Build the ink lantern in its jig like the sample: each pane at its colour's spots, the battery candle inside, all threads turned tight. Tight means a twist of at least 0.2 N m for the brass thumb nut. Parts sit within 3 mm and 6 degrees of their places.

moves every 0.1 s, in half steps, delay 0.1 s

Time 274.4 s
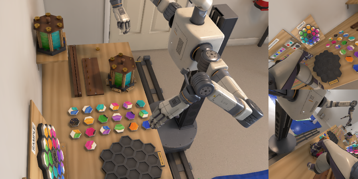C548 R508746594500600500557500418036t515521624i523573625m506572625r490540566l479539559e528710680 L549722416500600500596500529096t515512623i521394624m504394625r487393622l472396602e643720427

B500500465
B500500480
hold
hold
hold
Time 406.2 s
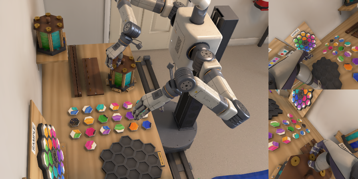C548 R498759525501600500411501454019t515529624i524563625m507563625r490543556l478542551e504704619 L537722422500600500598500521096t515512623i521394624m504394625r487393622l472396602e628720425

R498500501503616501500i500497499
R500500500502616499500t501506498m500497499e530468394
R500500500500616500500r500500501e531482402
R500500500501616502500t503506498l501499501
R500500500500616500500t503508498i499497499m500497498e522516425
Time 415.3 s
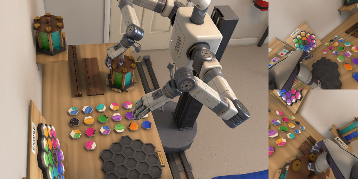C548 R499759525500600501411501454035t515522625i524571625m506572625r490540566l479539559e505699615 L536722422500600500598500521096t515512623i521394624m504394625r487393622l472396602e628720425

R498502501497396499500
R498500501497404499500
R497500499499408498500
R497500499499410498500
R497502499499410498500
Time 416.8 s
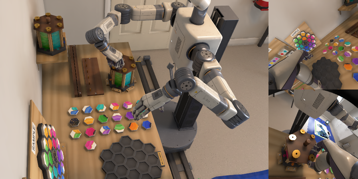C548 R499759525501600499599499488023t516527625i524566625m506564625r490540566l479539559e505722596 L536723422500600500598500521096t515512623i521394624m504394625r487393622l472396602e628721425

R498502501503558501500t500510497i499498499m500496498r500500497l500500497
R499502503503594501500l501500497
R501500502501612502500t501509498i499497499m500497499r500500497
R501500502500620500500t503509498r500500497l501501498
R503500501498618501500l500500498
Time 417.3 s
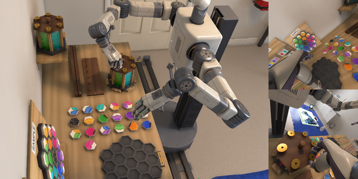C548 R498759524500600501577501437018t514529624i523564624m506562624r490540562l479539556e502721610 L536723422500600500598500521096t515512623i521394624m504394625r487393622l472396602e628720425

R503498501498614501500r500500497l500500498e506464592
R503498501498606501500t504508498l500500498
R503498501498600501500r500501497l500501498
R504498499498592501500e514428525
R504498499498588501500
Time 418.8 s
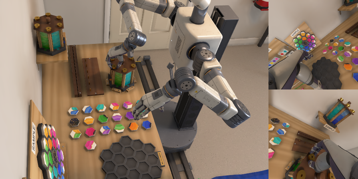C548 R498759525501600499403501523018t515530624i524564625m506562625r490543556l478542551e508696603 L537722422500600500598500521096t515512623i521394624m504394625r487393622l472396602e628720425

R499500498503618501500
R499500498503618501500t504507499i499497499e526514423
R499500498501604502500t501503499i500499499m500499499e532486434
R499500498501582502500t499500500i500501500m500501500e531476452
R497500499501548502500t499497500i500503500m500503500
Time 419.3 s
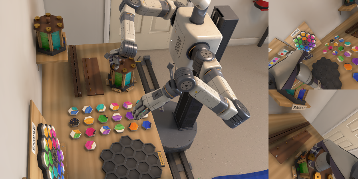C548 R499759525500600500461500592019t515530624i524564625m506562625r490543556l478542551e513699583 L537722422500600500598500521096t515512623i521394624m504394625r487393622l472396602e628720425

R497498499500522500500t500495500i500505500m500505500
Rt500492500i500507500m500509500r500498504l500499503
Rt500495500
Ri500503500m500504500r500498507l501498506
R500500500500490500500r500500504
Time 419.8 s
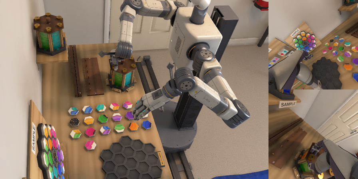C548 R498759525500600500476500597034t514522624i524572625m506571625r490541559l478541553e515698579 L536722422500600500598500521096t515512623i521394624m504394625r487393622l472396602e628720425

R500502500500468500500r500500504l500500503e493498516
R500500500500440500500l500500502e484500532
R501500502500410500500r500500502e475506551
R499500503500392500500r500500502l501499502
R501502502500384500500l501500501e469506581
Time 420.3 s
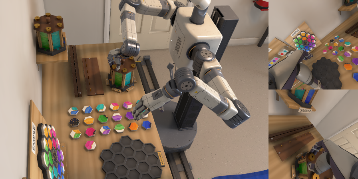C548 R499759525500600500443500582035t514522624i524572625m506571625r490541564l478539558e513698584 L536722422500600500598500521096t515512623i521394624m504394625r487393622l472396602e628720425

R500500500500384500500t501499500i500501500m500501500r500499502l501500501
R500500500500384500500t501504500i500499500m500499500r500499500
R498500501500384500500t501508499i499497500m500497499r500500497l500500498
R500500500500382500500t501510498i499496499m500496499r500500497l501500497
R501500502499384498500t499497501i500500501m500501501r500500501l500500501e488522608
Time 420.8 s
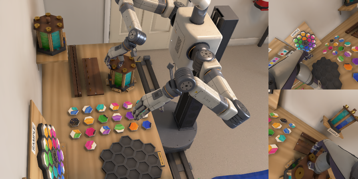C548 R498759525500600501401500486028t516527623i523570625m506570624r490540564l479539558e506699606 L536723422500600500598500521096t515512623i521394624m504394625r487393622l472396602e628720425

R500500500499384498500r500500502l500500502
R498500501497388499500t499492502i501502501r500500502l500500502
R498502501497396499500t500497500m500501500r500500501
R496500501497404499500
R497500499499406498500
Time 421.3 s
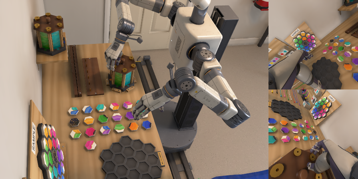C548 R499759525499600501454500411034t515522625i524571626m506572625r490540566l479539559e504707628 L536722422500600500598500521096t515512623i521394624m504394625r487393622l472396602e628720425

R497500499499408498500
R499500498499404498500
R499502498500400500500
R499502498500394500500
R500502500500390500500
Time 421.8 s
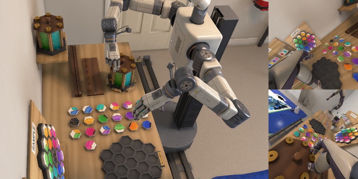C548 R498759525500600501534501406034t515522624i524571626m506572625r490540566l479539559e502720627 L536722422500600500598500521096t515512623i521394624m504394625r487393622l472396602e628720425

R500500500500386500500t500505500i500494500m500495500
R500500500500382500500e507500390
R500500500500384500500i500494500m500495500
R499500498500402500500t500504500i500495500m500495500e519478398
R499500498501434502500t500504500m500495500e516468436
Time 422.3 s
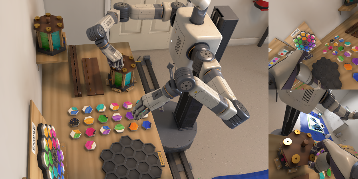C548 R499759525501600500597499474024t515526624i524565626m506566625r490540566l479539559e503724603 L536723422500600500598500521096t515512623i521394624m504394625r487393622l472396602e628720425

R500500500501488502500t500499500i500498500m500499500
R499502503501538502500t500504499i499497499m500500499r500500499
R499502503501580502500t500508498i499496499m500499499r500500497l500500497e484502586
R499500503501604502500t501508498l501500497
R498500501500616500500t502508498i499495498m500496499r500500497
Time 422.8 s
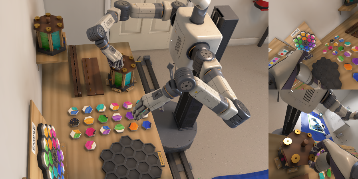C548 R498759525500600500591500459019t514528624i524562626m506563625r490540564l479539558e503721603 L536723422500600500598500521096t515512623i521394624m504394625r487393622l472396602e628720425

R500500500500618500500t502509498i499493498m500496499r500500497l501501498
R500500500500614500500l501500498
R500500500498608501500t503509498r500500497l500500498
R500500500498600501500r500500497l500500498
R500500500499596503500
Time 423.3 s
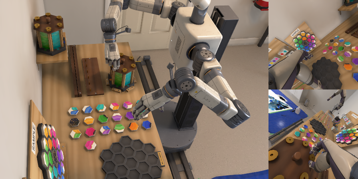C548 R499759525501600501519501402018t514529624i524562625m506563625r490540560l479539555e503717627 L536722422500600500598500521096t515512623i521394624m504394625r487393622l472396602e628720425

R500500500501592502500r500501497l500501498e513428512
R500500500501590502500e509448495
R500500500501590502500e502472478
R500500500501596502500t504508498m500495498r500501499l500501499
R500500500501604502500
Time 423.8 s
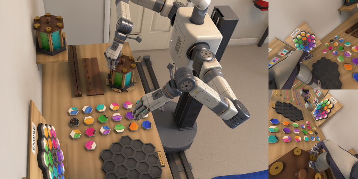C548 R499759525501600500444501417018t514529624i524562626m506563625r490541557l479541552e505705629 L536722422500600500598500521096t515512623i521394624m504394625r487393622l472396602e628720425

R500500500501610502500e505464414
R500500500503614501500i498494498r499501499l500501499
R500500500503618501500e515474389
R502500499503620501500
R502500499503618501500
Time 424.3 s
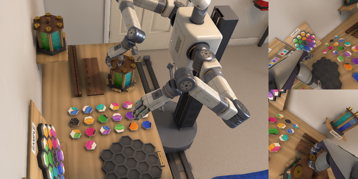C548 R498759525501600499400501497018t515529624i524562625m506563625r490542556l478542551e506698610 L536723422500600500598500521096t515512623i521394624m504394625r487393622l472396602e628720425

R502500499503618501500e521512398
R502500499504618500500
R502500499504618500500r500501500e527512415
R502500499502606499500t501504499i500497499m500498499e530496428
R502500499502586499500t499500500i500501500m500501500r500499500e530482450
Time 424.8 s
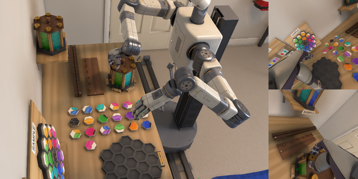C548 R498759525500600500443500582018t515529624i524562625m506562625r490543556l478542551e511701587 L536722422500600500598500521096t515512623i521394624m504394625r487393622l472396602e628720425

R502500499502556499500t500498500i500503500m500503500r500499500e522486468
Rt500496500i499504500m500504500
R502500499500506500500t501493500i500509500m500507500r500499502l500499502
Rt500495500i500509500r500499503l500499503
Ri500508500r500499507l500499503
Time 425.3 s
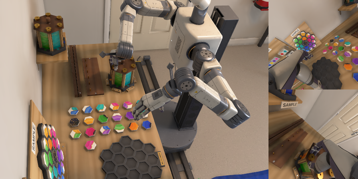C548 R499759525500600500473500596030t515524624i524569625m506569625r490541557l478542552e516698579 L536723422500600500598500521096t515512623i521394624m504394625r487393622l472396602e628720425

Ri500502500r500499506l501498505
Ri500499500l501499503
R498500501i500498500r500501503l500500503
Rr500500502l500500502
Ri500499500r500500502
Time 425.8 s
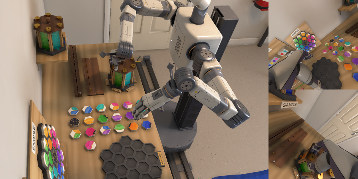C548 R498759525500600500473500596035t515522624i524572625m506571625r490540564l478540557e515698579 L536722422500600500598500521096t515512623i521394624m504394625r487393622l472396602e628720425

R498500501
Rl501500501
hold
R500500500500494500500
R501500502500474500500l500499501e492502514
R500500500500448500500
R501500502500418500500e477504545
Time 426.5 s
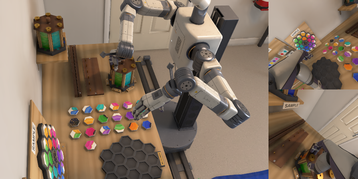C548 R498759525500600500467500594034t515522624i524572625m506571625r490540566l479540559e515698580 L536723422500600500598500521096t515512623i521394624m504394625r487393622l472396602e628720425

R500500500500398500500
R500500500500386500500
R500500500500384500500e482474586
R500500500499384498500
R501500502499384498500
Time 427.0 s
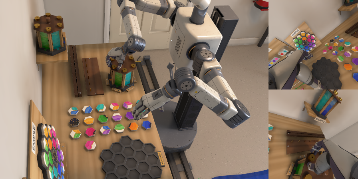C548 R498759525500600500408500538034t515522624i524571625m506571625r490540566l478539560e510696596 L536723422500600500598500521096t515512623i521394624m504394625r487393622l472396602e628720425

R501500502500384500500
R501500502500384500500
R498500501499386498500
R498500501499386498500e493540593
R498500501497394499500
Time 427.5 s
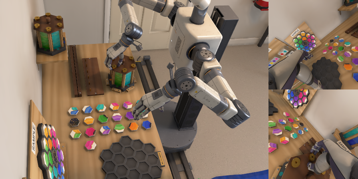C548 R499759525500600501418501443034t515522624i524571625m506571625r490540566l478539560e505700621 L536722422500600500598500521096t515512623i521394624m504394625r487393622l472396602e628720425

R497500499497404499500
R497502499499408498500
R497502499499410498500
R499500498499408498500e488582485
R497500499500402500500
